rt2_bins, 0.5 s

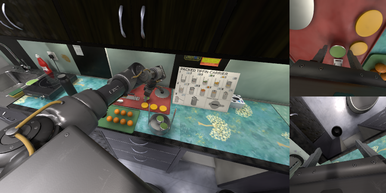R 356 -524 327, 0 0 -100, 0 100 0, 110. L 665 371 37, -4 21 -98, -99 -16 0, 64. Base. Head 33 44. Camera 120 44 663, 61 39 -69, 54 -84 0

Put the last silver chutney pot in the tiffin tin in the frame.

0 128 128 128 128 128 128 0 128 129 126 128 128 128 107 128 128 128 128 128
